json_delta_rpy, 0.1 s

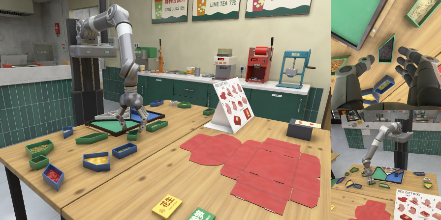R 726 10 70, 1 3 -100, 61 79 3, 62, tips 0 -44 176, 30 41 178, 0 41 178, -30 41 178. Base. Camera 1636 -419 448, -79 54 -28, 56 83 2

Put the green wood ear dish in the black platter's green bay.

{"arm": {"position": {"x": 0.8, "y": 0.4, "z": -4.8}, "rotation": {"roll": -0.5, "pitch": -0.2, "yaw": 0.0}, "grip": 0.41}}
